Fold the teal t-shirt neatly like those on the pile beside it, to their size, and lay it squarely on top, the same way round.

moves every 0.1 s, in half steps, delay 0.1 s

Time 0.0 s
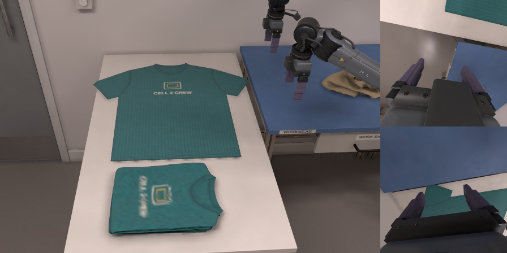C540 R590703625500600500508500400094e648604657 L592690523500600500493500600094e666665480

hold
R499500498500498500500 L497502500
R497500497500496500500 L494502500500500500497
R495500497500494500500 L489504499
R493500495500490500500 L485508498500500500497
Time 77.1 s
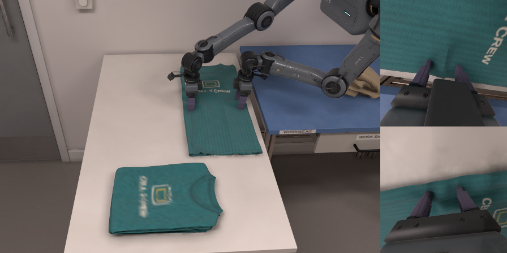C540 R505762594500600500492500600061e577676639 L560762598491600500493500600061e645708563

R505510503502500499494 L504506499500500500494
hold
L503508497
hold
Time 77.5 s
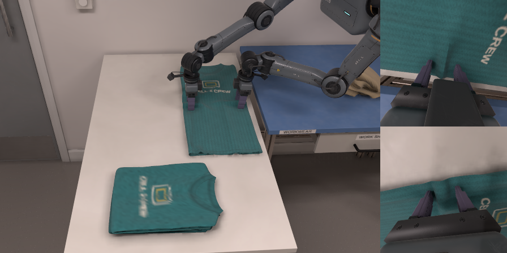C540 R505762594500600500492500600056e576675638 L560762598491600500493500600056e645708563

R505510503500500500494 L504508499500500500493
hold
L504506499
hold
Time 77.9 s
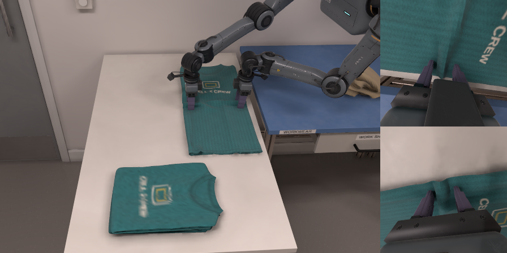C540 R505762594500600500492500600050e577675639 L560762598491600500493500600049e646708563

R505510503500500500493 L503508500500500500494
hold
hold
hold
R507508505502502499494 L504506499500500500494
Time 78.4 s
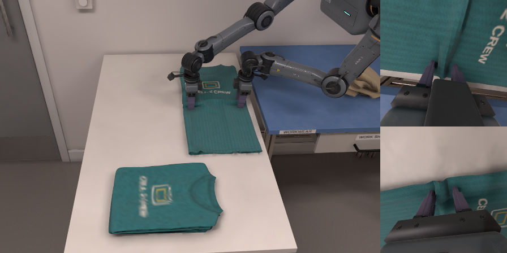C540 R505762594499600500492500600043e577675639 L560762598491600500493500600043e645708563

hold
hold
R505510503 L506508500
R505510503500500500493 L504508499499500498493
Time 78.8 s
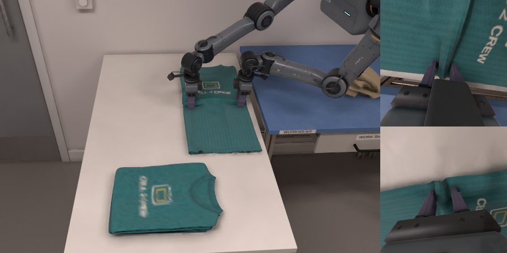C540 R505762594500600500493500600038e577675639 L560762598491600500493499600038e646708563

hold
hold
hold
R505510503500500497493 L506508500500500500494
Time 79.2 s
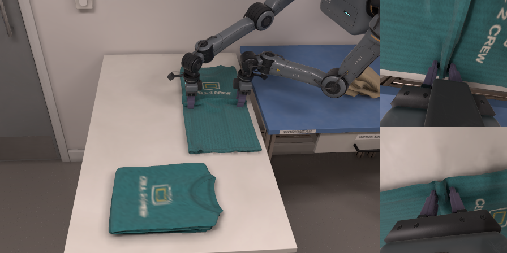C540 R505762594499600500493500600032e577676639 L560762598491600499493500600031e645708563

L504506499
R507508502500500500500 L504506499
hold
R505510503500500500494 L504508499500500500494
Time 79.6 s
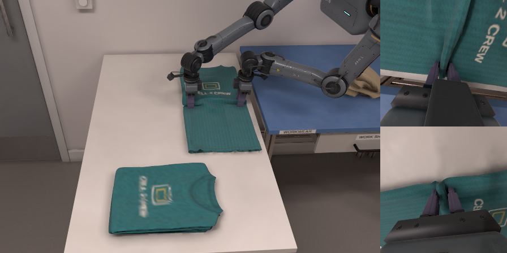C540 R505762594500600500492500600025e576675639 L560762598491600500493500600025e645708563

hold
hold
L504506499
R505508503502500499492 L504506499500500500493
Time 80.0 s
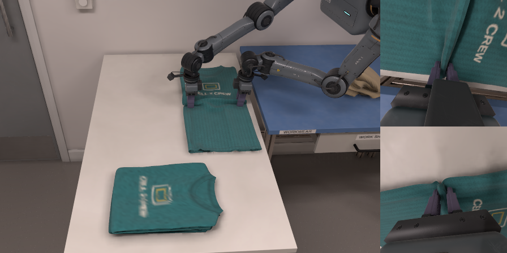C540 R505762594500600500492500600021e577675639 L560762598491600500493500600020e645708563

hold
R507508502 L504508499
hold
R505510503500500500495 L504506499499500498494
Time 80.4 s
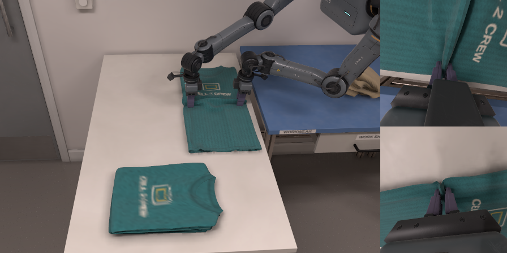C540 R505762594500600500492500600014e576675638 L560762598491600500493500600015e646708563

hold
L503508500500500500495
L504508499500500500495
L504508499
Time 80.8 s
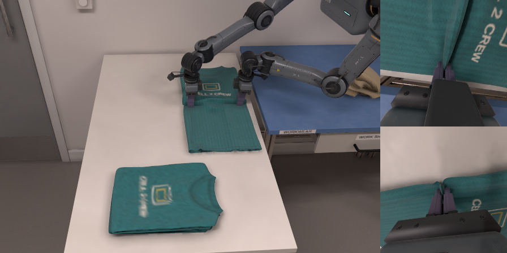C540 R505762594500600500492500600009e576675639 L560762598491600500493500600009e645708563

hold
hold
hold
L504506499
hold
hold
L504508499
hold
hold
hold
hold
hold
hold
L504506499
hold
L504508499
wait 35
R505502506 L504502499
R505494506502502499500 L506494498
R504486505 L506486498
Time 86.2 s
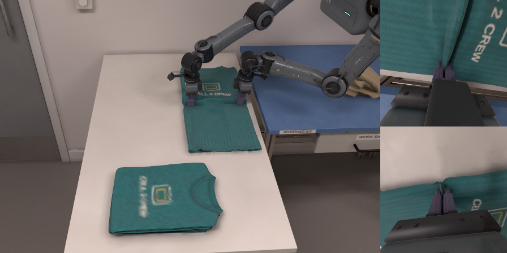C540 R505762594500600500492500600008e577676639 L560761598491600499493500600009e645708563

R501480502 L502480499
R498480501 L499480498
R498484501 L497484500
R500490500 L500490500
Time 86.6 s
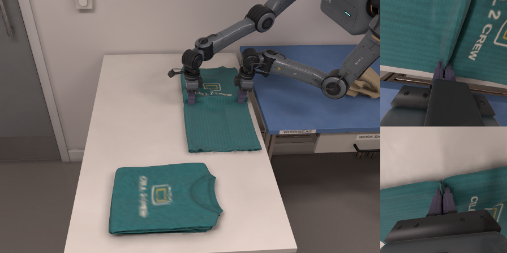C540 R506758595500600500493500600008e578678641 L561758598491600499493500600009e645708561

hold
L500500500
hold
hold
hold
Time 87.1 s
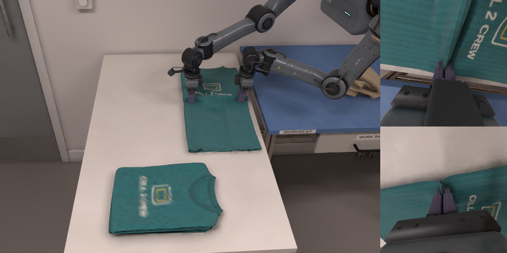C540 R506757595500600500493500600008e578679641 L560756598491600499493500600009e644708560

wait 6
R501500502500500500497
hold
hold
hold
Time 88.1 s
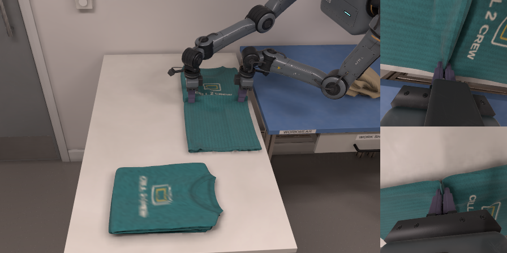C540 R506757595500600500493500600007e579679641 L560756598491600499493500600009e644708561

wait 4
R500498500 L500498500
R500492500e500492500 L500492500e500492500
R500484500e500482500 L500484500e500482500
R497476500e499472498 L500476500e500474500
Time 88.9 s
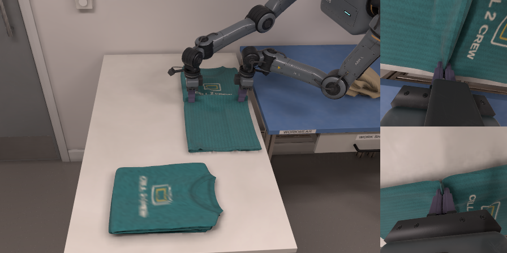C540 R506756595500600500493500600007e579679641 L561756598491600499493500600009e644707560

R500468500e500466500 L500468500e500468500
R500460500e501462502 L500460500e500460500
R500454500e501460502 L500454500e499458498
R500448500e501464502 L500448500e496458495
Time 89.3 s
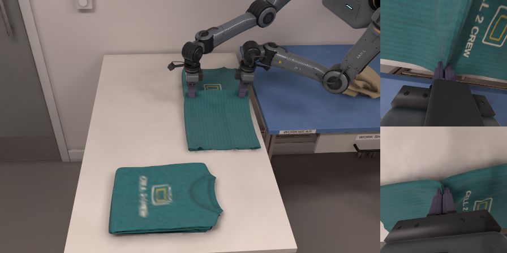C540 R506749595500600500493500600007e579672641 L560748598491600499493500600009e644700560

R500452500e501464502 L500452500e497460497
R500460500e500462500 L500460500e500460500
R500462500e500460500 L500462500e501460502
R500460500e500460500 L500460500e500460500
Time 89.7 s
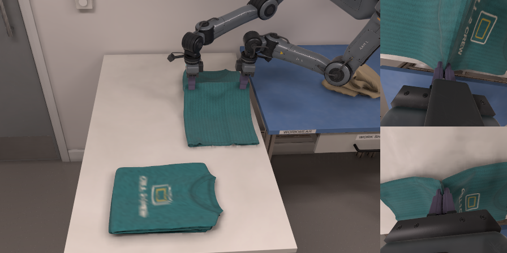C540 R506738595500600500493500600007e579663641 L560738598491600499493500600009e643691560

R500462500e500460500 L500462500e500460500
R500460500e500460500 L500460500e500460500
R500460500e500460500 L501460502e501460502
R500462500e500458500 L500462500e501460502
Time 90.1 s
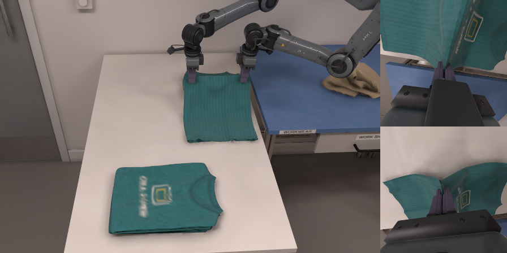C540 R506730595500600500493500600007e579655641 L560729598491600499493500600009e643682560

R500460500e500458500 L500462500e500460500
R500460500e500460500 L500460500e500460500
R500462500e500460500 L500460500e500460500
R500460500e500460500 L500458500e500460500
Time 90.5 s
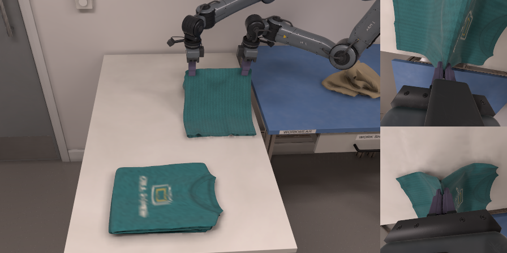C540 R506721595500600500493500600007e579646641 L560721598491600499493500600009e644673560

R500460500e500460500 L500460500e500460500
R500458500e500460500 L499460498e500460500
R500460500e500460500 L500462500e501460502
R500460500e500460500 L500460500e500460500
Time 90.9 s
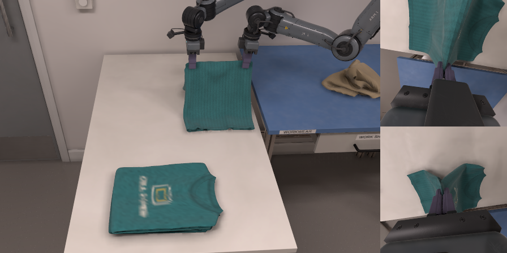C540 R506712595500600500493500600007e579637641 L560712598491600499493500600009e643664560

R500460500e500460500 L500458500e500460500
R500460500e500460500 L500458500e502460499
R500460500e500458500 L500462500e501460502
R500460500e500458500 L500462500e501460502
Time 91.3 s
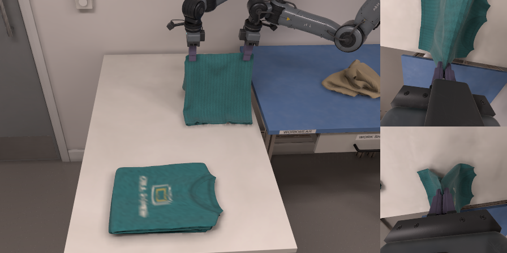C540 R506703595500600500493500600007e579628641 L560703598491600499493500600009e644656560

R500458500e500460500 L498458501e500460500
R499458498e500460500 L500458500e499460498
R500462500e500460500 L500460500e500460500
R500462500e500458500 L500462500e501460502
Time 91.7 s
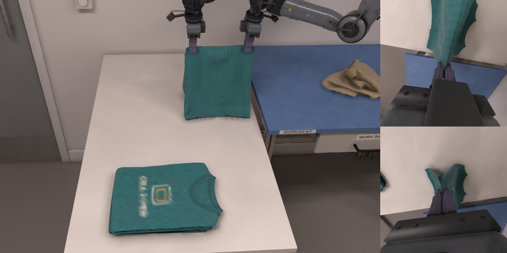C540 R506694595500600500493500600007e579619641 L560694598491600499493500600009e644647560

R500466500e499456498 L500466500e503460503
R499472498e496456498 L500474500e504462505
R500480500e499470498 L500482500e503474503
Re500488500 L500488500e500488500
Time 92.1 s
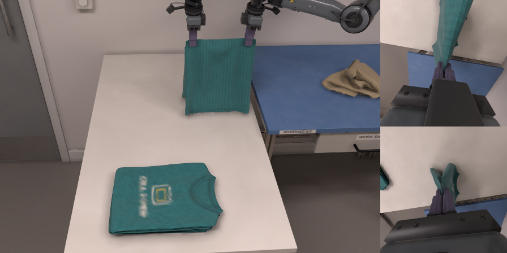C540 R506687595500600500493500600007e579609641 L560687598492600499493500600009e644638561

R500496500 Le499498498
hold
L498498501
hold
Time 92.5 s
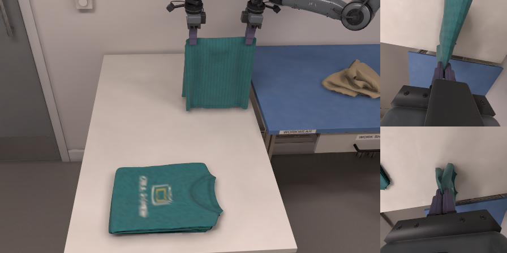C540 R506686595500600500493500600007e579608641 L561685598492600499493500600009e644636561

hold
hold
hold
hold
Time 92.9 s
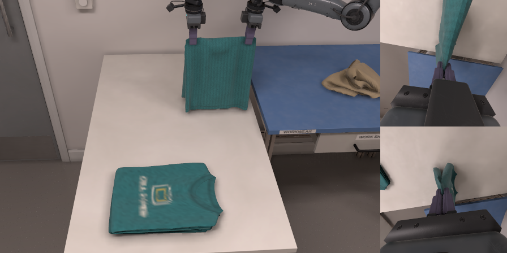C540 R506686595500600500493500600007e579608641 L560685598491600499493500600009e644636561

hold
hold
hold
hold
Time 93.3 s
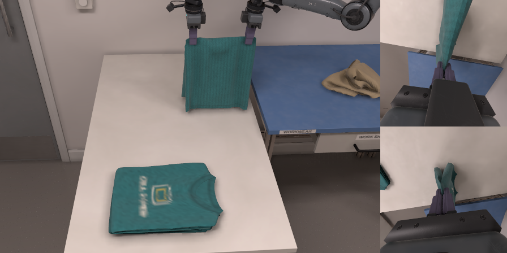C540 R506686595500600500493500600007e579608641 L560685598491600499493500600009e644636561

hold
hold
hold
hold
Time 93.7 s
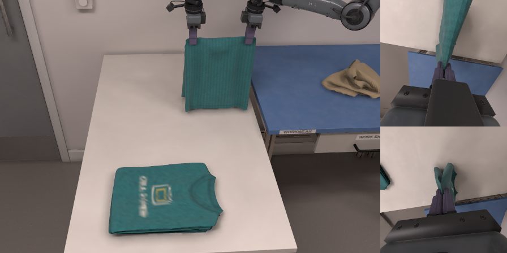C540 R506685595500600500493500600007e579608641 L560685598491600499493500600009e644636561

hold
hold
R499496498 L500496500
R497490497 L497492500
R496484498498502501500 L496486498
